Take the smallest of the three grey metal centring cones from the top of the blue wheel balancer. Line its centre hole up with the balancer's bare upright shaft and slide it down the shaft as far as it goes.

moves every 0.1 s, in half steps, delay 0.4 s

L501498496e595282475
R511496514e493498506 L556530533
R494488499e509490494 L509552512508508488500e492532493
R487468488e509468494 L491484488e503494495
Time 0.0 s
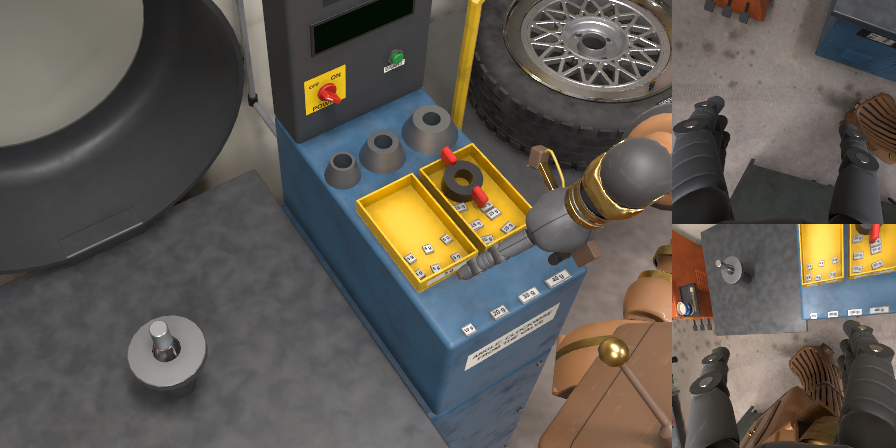C555 R553725393458590513581531549126t500425645i523574647m500574647r477574647e637716431 L429758167460583539568499573126t500576645i523426647m500426647r477426647e524746161

R501458496e507454494 L503464497e411676523
R508452507e526436476 L509442504e402664529
R505450503e534432466 L495440515e398622540
R497456497e512450487 L483450518e418562538
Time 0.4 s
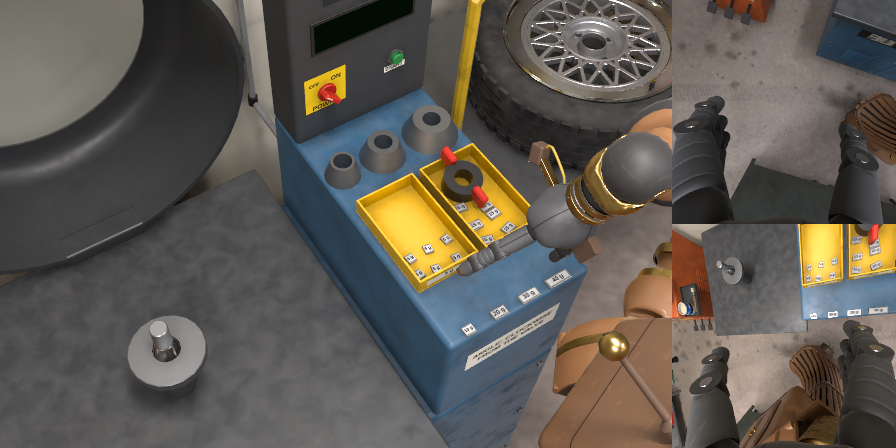C555 R553723393458590513581531549126t500425645i523574647m500574647r477574647e637715431 L437754161473593526571501571126t500576645i523426647m500426647r477426647e536717158

R493460495e498462502 L483456516e445514528
R497462503e498462502 L494458510e480476511
R507460505e502458498 L507456503e495464503
R508458500e502460498 L506456501e497464503
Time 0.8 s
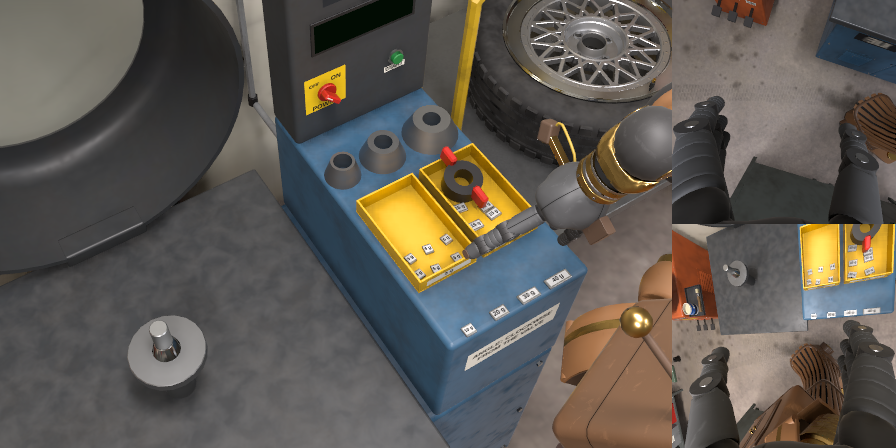C555 R554713393458590513581531549126t500425645i523574647m500574647r477574647e641702426 L439744160472592526571502571126t500576645i523426647m500426647r477426647e531730158

R502460498e498462502 L500462500e498462500
R497462497e495466505 L498466500e500462500
R500462498e497464503 L498464502e500462500
R502462502e497464505 L500460502e500460500
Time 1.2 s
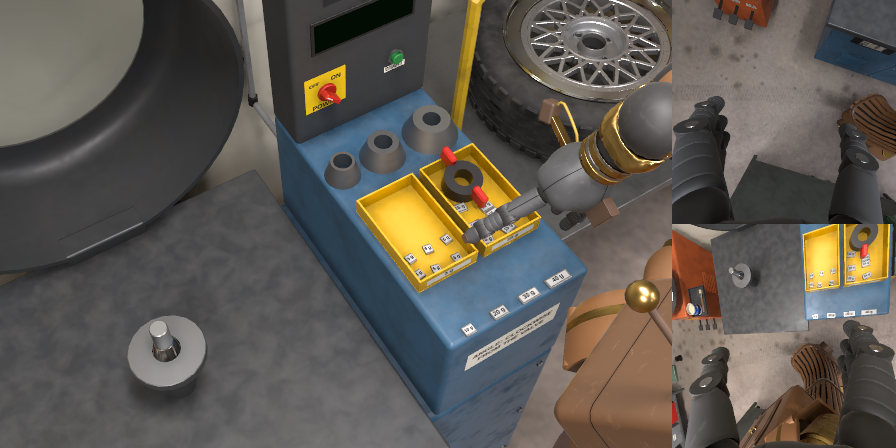C555 R554704393458590513581531549126t500425645i523574647m500574647r477574647e641693426 L437734161473593525571501571126t500576645i523426647m500426647r477426647e523728161

R502462502e495464505 L502458502e500460500
R502468500e480476521 L502466500e507456496
R500478498e463496537 L500480500e515458493
hold
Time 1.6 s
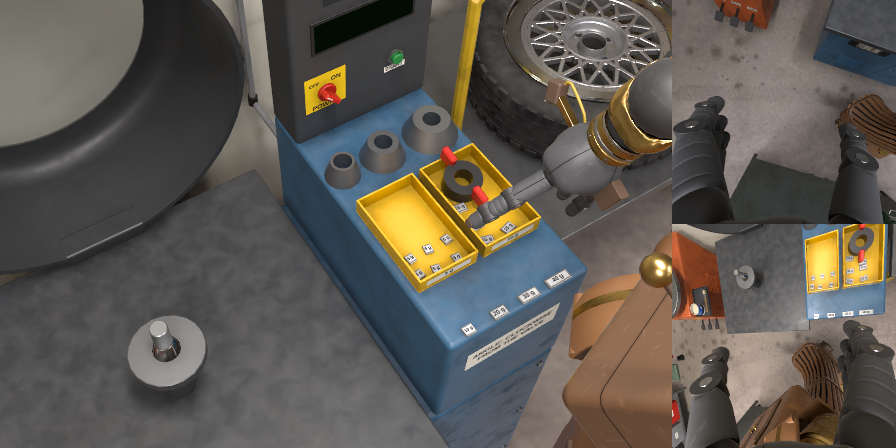C555 R553696393458590513581531549126t500425645i523574647m500574647r477574647e641685426 L437726161473593526571501571126t500576645i523426647m500426647r477426647e523720161

L500498500500500500500
hold
hold
hold
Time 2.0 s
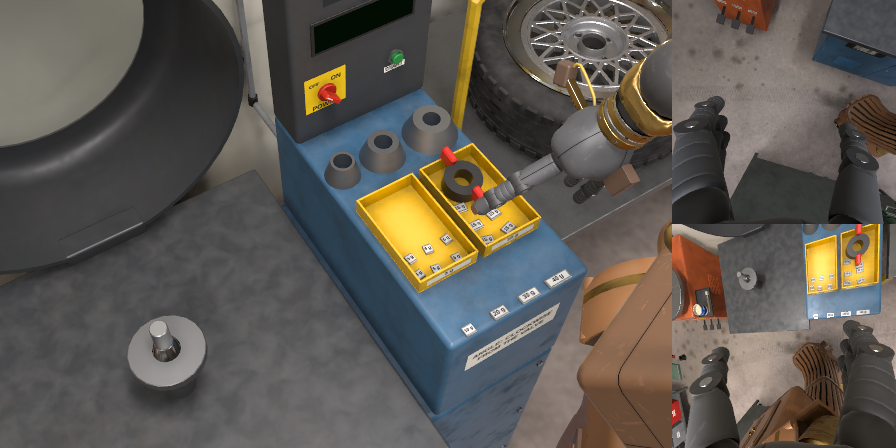C555 R554690392458590513581531549126t500425645i523574647m500574647r477574647e637681430 L437720162473593526571501570126t500576645i523426647m500426647r477426647e525711160

hold
R499500504
R493498506500498502500
R484496510502496502500
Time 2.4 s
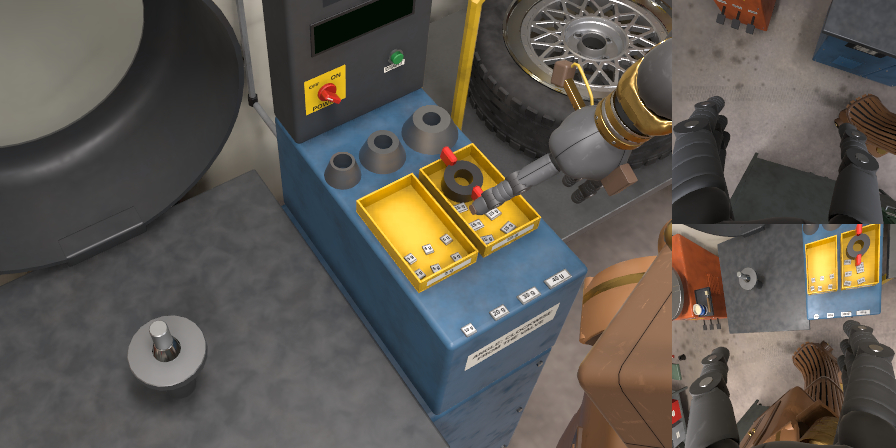C555 R553690392458590513581531549126t500425645i523574647m500574647r477574647e637680430 L437721161473593526571501570126t500576645i523426647m500426647r477426647e525710160

R476496513505496503500
R468496515505494503500
R461496521505492505500
R455498526506492507500
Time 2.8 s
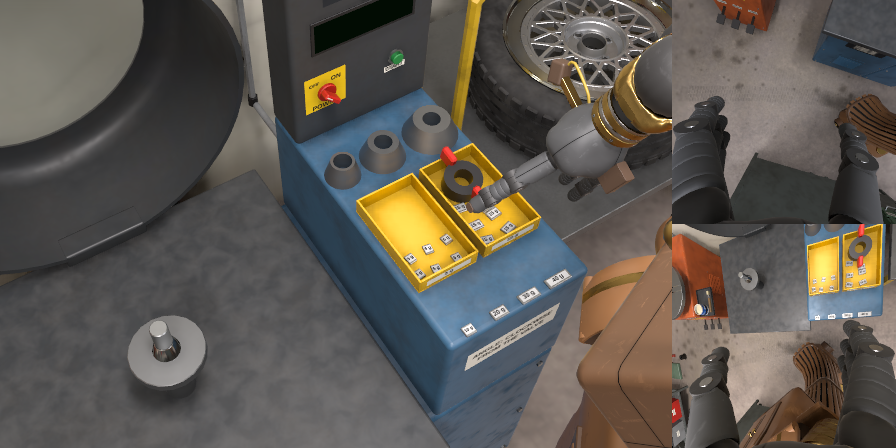C555 R552690393457589513580531550126t500425645i523574647m500574647r477574647e635681431 L437720162473593526571501570126t500576645i523426647m500426647r477426647e525710160

R445500530506490507500
R438502536508490507500
R434506537510490508500
R430508538510490508500
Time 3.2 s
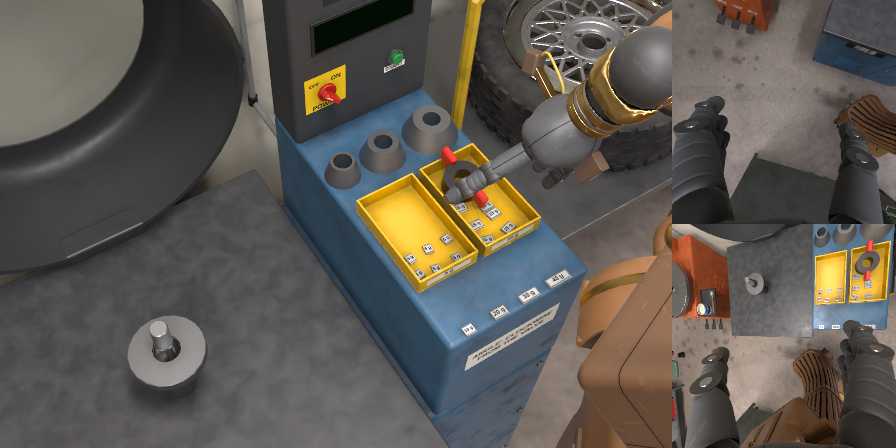C555 R544689397454588514577532555126t500425645i523574647m500574647r477574647e633679433 L437720161473593526571501570126t500576645i523426647m500426647r477426647e525710160

R426514545512490508500
R423520549514490509500
R419528552514488509500
R420536556514490507500
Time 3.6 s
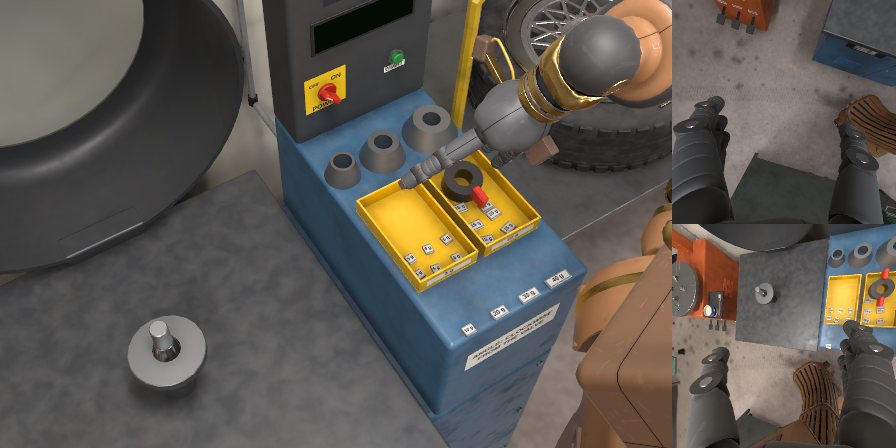C555 R530690405448584515571532563126t500425645i523574647m500574647r477574647e623682438 L437720161473593526571501570126t500576645i523426647m500426647r477426647e525710160

R422544558516492507500e445560522
R425552559518492506500e450564517
R429562560519492504500e473540508
R435570561521492502500e490516502
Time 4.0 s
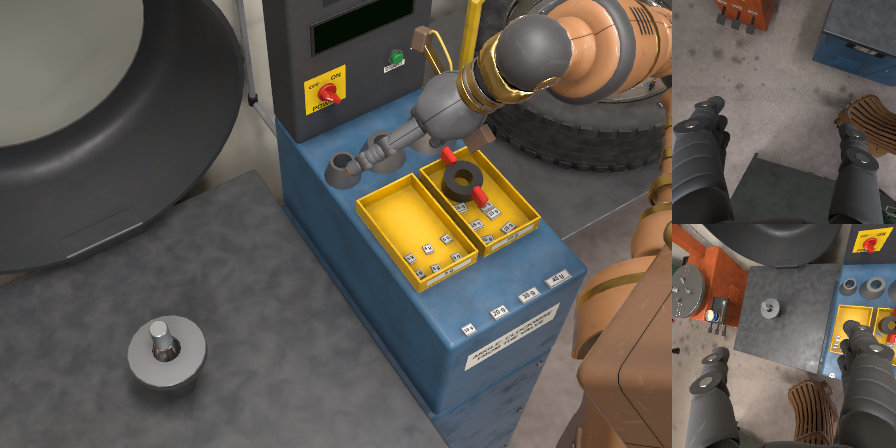C555 R513695416443580518563529571126t500425645i523574647m500574647r477574647e614687442 L437720162473593526571501570126t500576645i523426647m500426647r477426647e525710160

R444576561521494502500e494504501
R454584561522494499500e486532503
R462590561524494497500e478566503
R468596558523494495500e485580497
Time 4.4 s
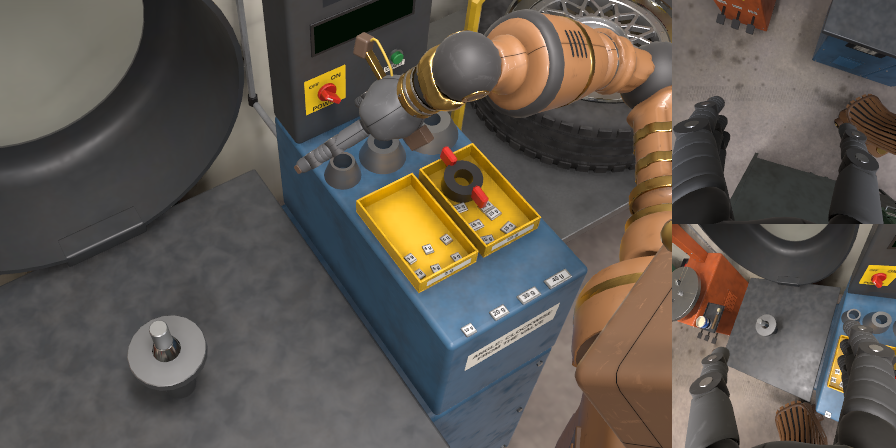C555 R497708429439576524558522579126t500425645i523574647m500574647r477574647e604698445 L437720162473593526571501570126t500576645i523426647m500426647r477426647e525711160

R479598556523496493500
R491598551523496491500
R500596547523496491500
R507594541522494489500
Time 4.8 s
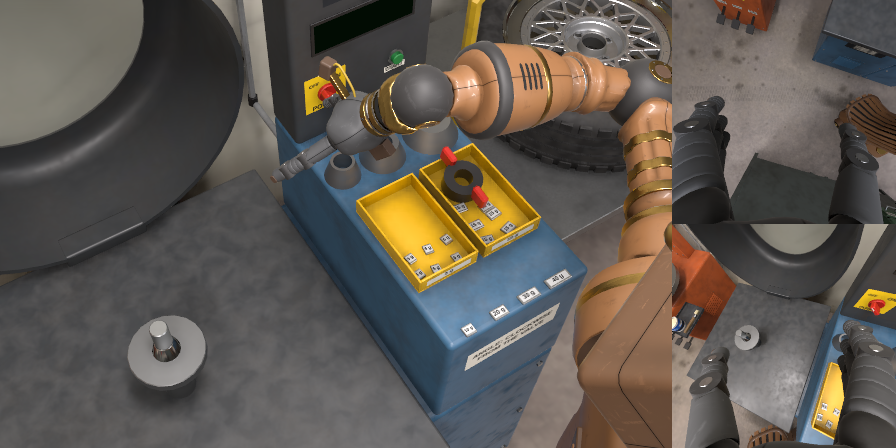C555 R487726442439572533554508584126t500425645i523574647m500574647r477574647e602706446 L437720161473593526571501570126t500576645i523426647m500426647r477426647e525710160

R512590538522494487500
R517586533520496488500
R520580528518496488500
R522570524516496488500
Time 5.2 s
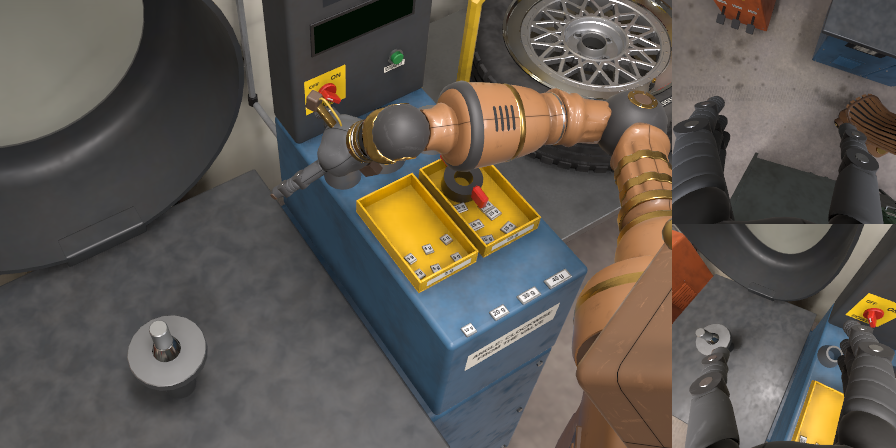C555 R485748453442570543551490585126t500425645i523574647m500574647r477574647e601720444 L437720162473593526571501570126t500576645i523426647m500426647r477426647e525710160

R522560518514496489500
R521552514512496489500
R519542512510496492500
R516532509509496494500
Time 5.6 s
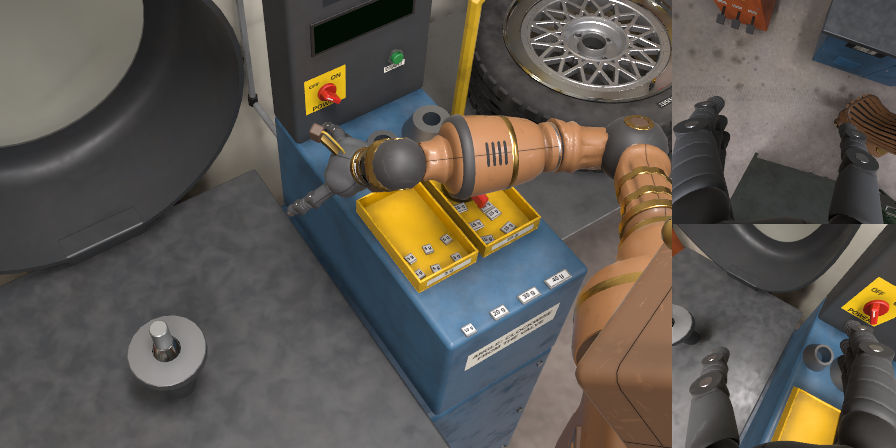C555 R488764460447568550547475585126t500425645i523574647m500574647r477574647e604729441 L437720162473593526571501570126t500576645i523426647m500426647r477426647e525710160

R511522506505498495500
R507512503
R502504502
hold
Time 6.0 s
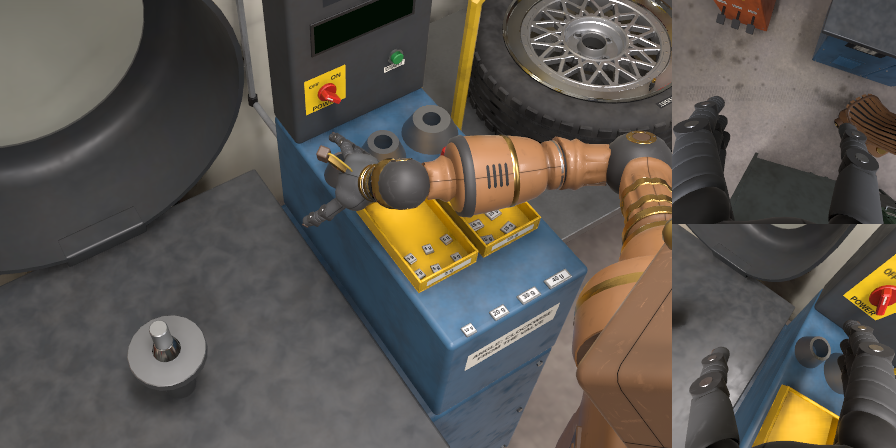C555 R492777464450567555541462583126t500425645i523574647m500574647r477574647e607735439 L437720162473593526571501570126t500576645i523426647m500426647r477426647e525710160

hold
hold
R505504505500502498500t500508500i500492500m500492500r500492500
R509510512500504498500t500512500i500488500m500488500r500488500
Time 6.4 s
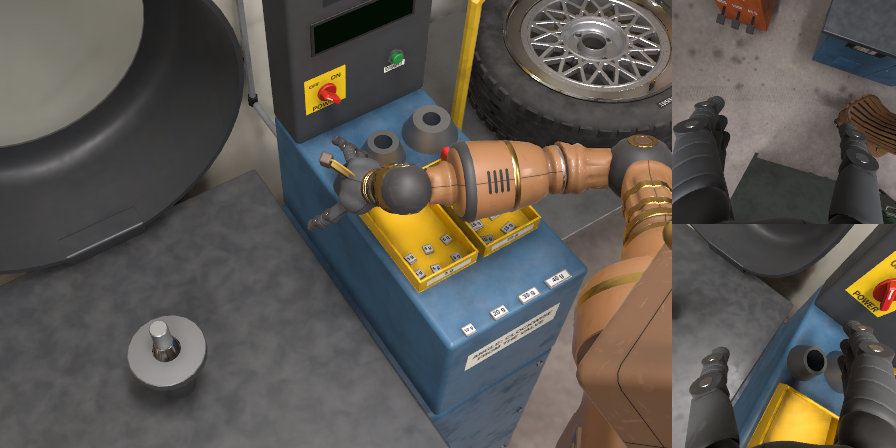C555 R494779464451567556540461583126t500425645i523574647m500574647r477574647e608736438 L437720162473593526571501570126t500576645i523426647m500426647r477426647e525710160

R512514518500506498500t500509500i500494500m500494500r500494500
R515516523499508496500t500508502i500498501m500498501r500498501
R518520527499510494500t500498499i500498499m500498499r500498499
R518524527499510494500t500500499
R517528523497508497500t500501498
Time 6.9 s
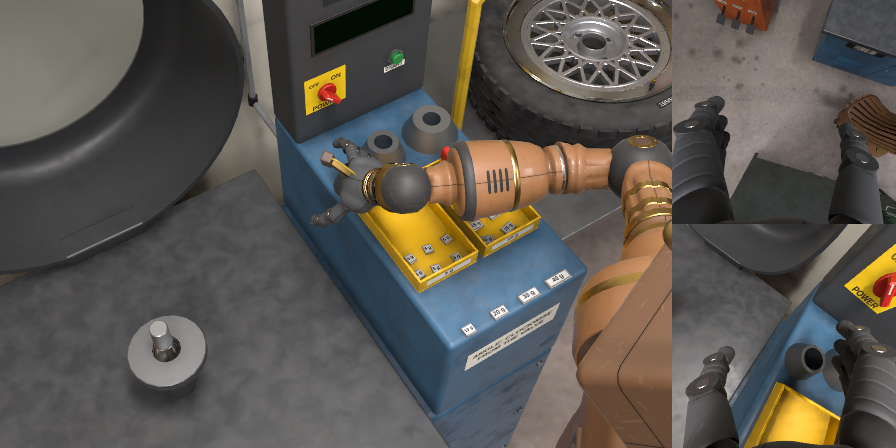C555 R495781466453568556541460582114t500433646i523564647m500564647r477564647e608737438 L437720162473593526571501570126t500576645i523426647m500426647r477426647e525710160

R514530517498506498500t500509501i500496501m500496501r500496501
R511530512t500523502i500489502m500489502r500489502
R506528507t500500499i500501500m500501500r500501500
R505524503t500495499i500503499m500503499r500503499
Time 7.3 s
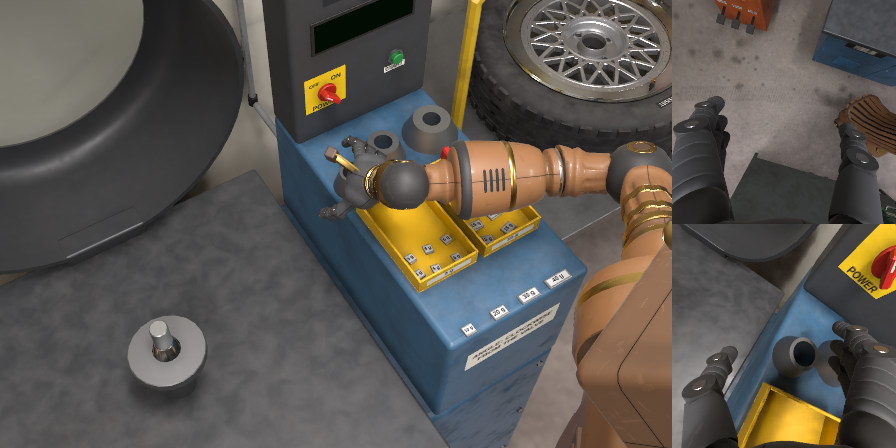C555 R498785471459570559545459580110t500435646i523562647m500562647r477562647e608739437 L437720162473593526571501570126t500576645i523426647m500426647r477426647e525710160

R502520502
R502516500
R502512500
hold
